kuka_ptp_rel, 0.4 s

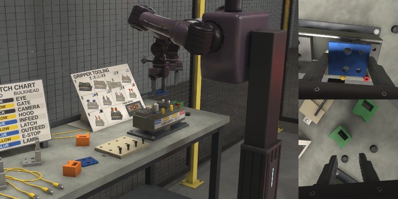R joints 105 42 -121 82 -70 14 -6, 550 -292 161, 0 0 -100, -70 -71 0, 38. L joints 103 -1 -112 82 -70 16 -6, 464 -60 172, -1 0 -100, 1 -100 0, 70. Torso joints 846. Base. Camera -737 1559 657, 59 -76 -25, -79 -62 1

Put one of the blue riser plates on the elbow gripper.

R: PTP_REL {A1 0.00, A2 -0.19, A3 0.05, A4 -0.06, A5 -0.09, A6 0.02, A7 0.11}
L: PTP_REL {A1 -3.14, A2 -6.93, A3 -0.99, A4 -4.93, A5 1.60, A6 -1.34, A7 1.97}
L: GRIP(59.5)
